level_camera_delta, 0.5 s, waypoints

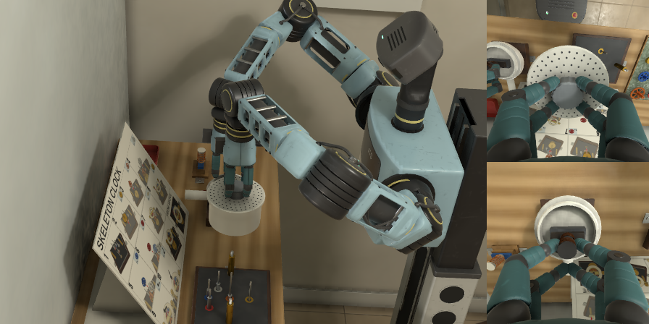R 19 1087 1427, 0 100 0, -1 0 -100, 15, tips 19 -16 130, 19 15 130, -19 5 127, -19 -5 127. L 46 968 1225, 0 100 0, 6 0 -100, 19, tips 19 17 129, 19 -18 130, -19 -18 130, -19 18 130. Base. Camera 1214, 4 59 80, 100 -6 0

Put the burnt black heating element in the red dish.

R499481502500499500485t500519492i500468482m500480488r500520488 L500500501500500500485t498475488i501542470m501543468r501458468 B500500500
